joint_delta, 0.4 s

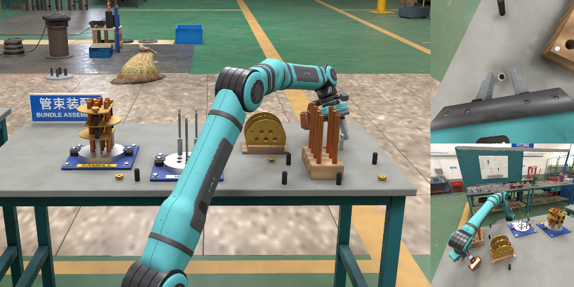R joints 55 36 66 -27 86 -72, 495 -806 48, -44 -16 -88, -35 94 0, 36. Base. Camera -1176 277 680, 89 -32 -32, -34 -94 0

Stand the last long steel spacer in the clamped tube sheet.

R499498500500503499464 B500500500
